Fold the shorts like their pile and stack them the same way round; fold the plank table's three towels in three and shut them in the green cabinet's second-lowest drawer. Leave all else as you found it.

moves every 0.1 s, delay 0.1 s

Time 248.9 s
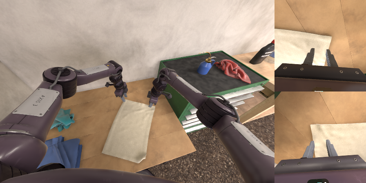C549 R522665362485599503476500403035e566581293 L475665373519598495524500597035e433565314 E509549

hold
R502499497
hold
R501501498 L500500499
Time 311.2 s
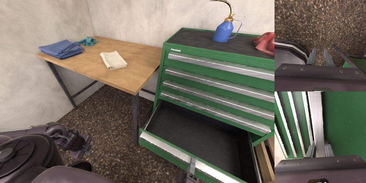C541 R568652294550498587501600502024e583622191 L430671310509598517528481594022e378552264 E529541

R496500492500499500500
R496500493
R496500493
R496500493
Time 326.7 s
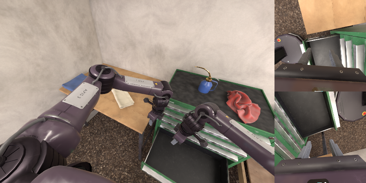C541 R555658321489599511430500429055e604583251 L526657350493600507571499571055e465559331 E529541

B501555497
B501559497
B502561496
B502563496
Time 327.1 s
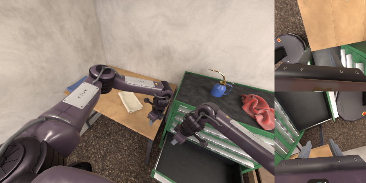C541 R555658321489599511430500429055e605583251 L526657350493600507571499571055e466559331 E529541

B501563497
B501562496
B502560496
B502558497
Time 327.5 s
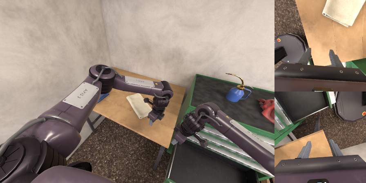C541 R555658320489599511430500429055e606583250 L526657350494600507571499571055e467559330 E529541

B501554497
B501549497
B501543497
B501536498
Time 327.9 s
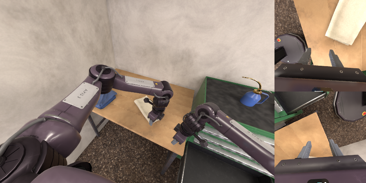C541 R556657320489599511430500429055e605583250 L526657350494600507571499571055e467559330 E529541

B501529498
B500521499
L501499498 B500513499
B500506500
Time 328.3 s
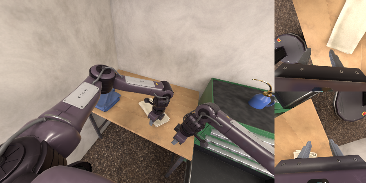C541 R556658320489599511430500429055e604583251 L527657350494600507571499571055e466559331 E529541

B503505497
B509512493
B515522488
B520531483
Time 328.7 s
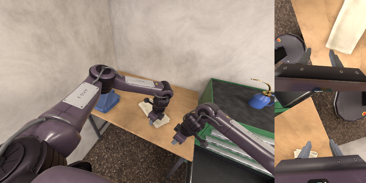C541 R555657322489599511430500429055e602583253 L526657351493599508571499571055e463559333 E529541

B526538479
B530544476
B533549473
B536552471
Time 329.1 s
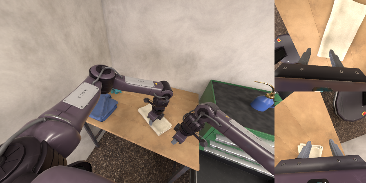C541 R555658321489599511430500429055e604583251 L526657351494600507571499571055e465559329 E529541

B537553470
B537553470
B536552471
B534550473
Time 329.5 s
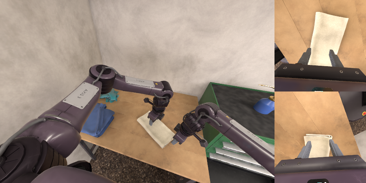C541 R555658321489599511430500429055e604583250 L526657350494600507571499571055e465559328 E529541

B530545475
B526539478
R501499497 B522532482
B517524487
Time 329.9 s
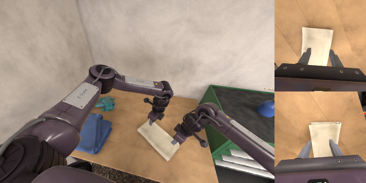C541 R556658320489599511430500429055e604583250 L526657350494600507571499571055e465559329 E529541

B510515492
B504506496
hold
hold
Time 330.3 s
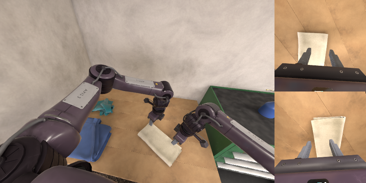C541 R556658320489599511430500429055e603583250 L526657349494600507571499571055e464559331 E529541

hold
hold
hold
hold
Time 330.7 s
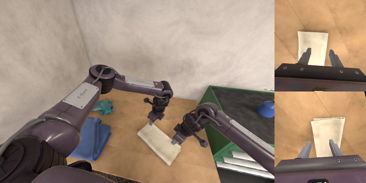C541 R555658321489599511430500429055e602583252 L526657350494600507571499571055e464559332 E529541

hold
hold
hold
E498501
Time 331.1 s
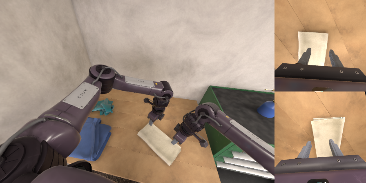C541 R555658321489599511430500429055e602583252 L526657350494600507571499571055e464559332 E529541

E483508
E457520
E430531
E419537
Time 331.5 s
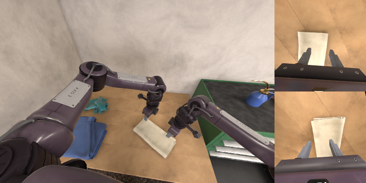C544 R545657326488599509437500422055e599582263 L513656353493600507563499578055e453558328 E523544

E429532
E455520
hold
hold
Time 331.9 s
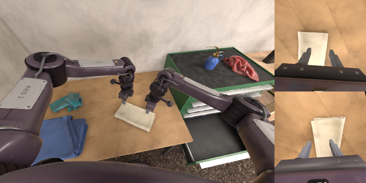C551 R516654337486599506462500408055e586580291 L478654353491600504539499592055e428555313 E506551

hold
hold
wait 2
R501508500498500500493e496498503 L501509500498500500493
R501518501497500500500e493495505 L501519502496500500500
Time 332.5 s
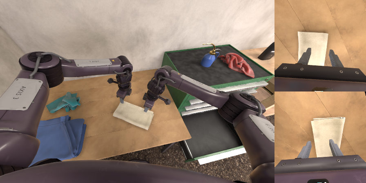C551 R515654337486599506463500407055e585580292 L476653353491600504537499593055e426555312 E506552

R502525503496501500500e490493507 L501525504495501501500
R503528504495501500500e486498506 L502528504495501501500
R503529503494500501500e483506504 L503529504495500500500
R503528502495500501500 L502528504495500500500
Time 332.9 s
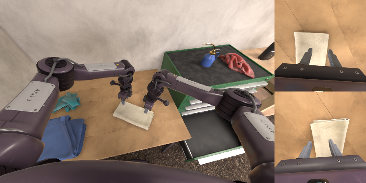C552 R516664339486599499462494408048e581578294 L477664355490599497538507592048e435561313 E506552

R502525502496501500500 L501525503496500501500
R501520502496501500500 L501521502497501501500
R501511500 L501511500498501500500
hold
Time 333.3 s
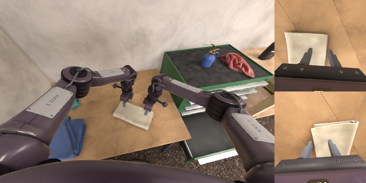C552 R516676340485599491462486409048e574582295 L478676357490599489538514591048e447570312 E506552

R500499498
L499499498
hold
hold
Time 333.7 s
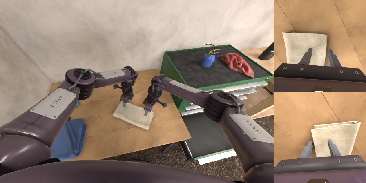C551 R516677340485598491462486409048e573582295 L478677357490599489539514591048e448571311 E506552

hold
L499498497
hold
L499499498
hold
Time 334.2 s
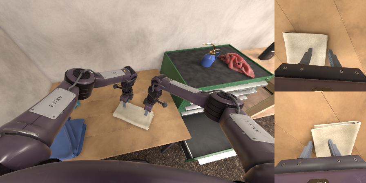C552 R516677340485598491462486409048e573582295 L478677357490599489539514591048e447571311 E506552

hold
hold
R500500499 L499501497
R500501498 L499502497
R500501498 L499503498
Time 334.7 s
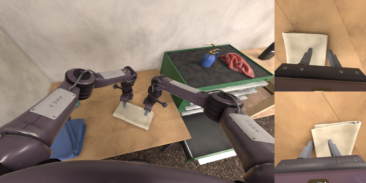C552 R516677340485598491462486409048e573582295 L477678356490599489539514591048e448571311 E506552

L499503498
R500501499 L499502497
L499502497
L499502497
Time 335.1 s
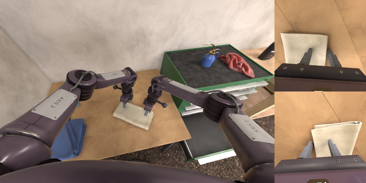C552 R516678340485598491462486409048e573582295 L477679356490599489539514591048e448572311 E506552

L499502498
R500500498 L499503498
R500501498 L499503497
L499502497
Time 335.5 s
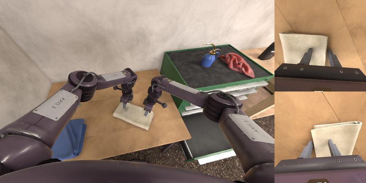C551 R516678340485598491462486409048e573583295 L477680356490599489539514591048e449573311 E506552

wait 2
R500500499
R499501499
R499501499
R500501498
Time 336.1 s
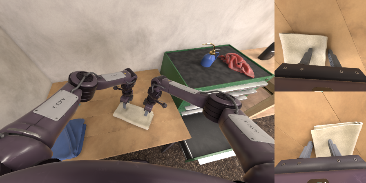C551 R516679340485598491461486409048e572583295 L477681356490599489539514591048e449573311 E506552

R500501498
R500501499
hold
R500501498
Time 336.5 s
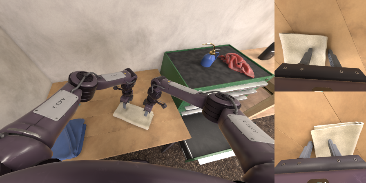C551 R516680340485598491462486409048e572583295 L477681356490599489539514591048e449573311 E506552

hold
R500501499
hold
hold
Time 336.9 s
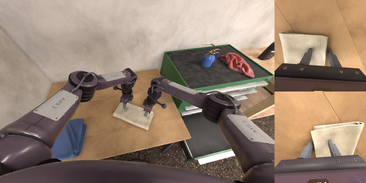C551 R516680340485598491462486409048e572583295 L477681356490599489539514591048e449573311 E506552

hold
R500500499500500500497 L499502498500500500497
hold
hold
hold
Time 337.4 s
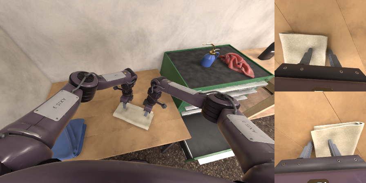C551 R516680340485598491462486409048e571583295 L477681357490599489539514591048e450573311 E506552

L498502497501499500497
hold
L499501498500500500497
R500500499501500500497
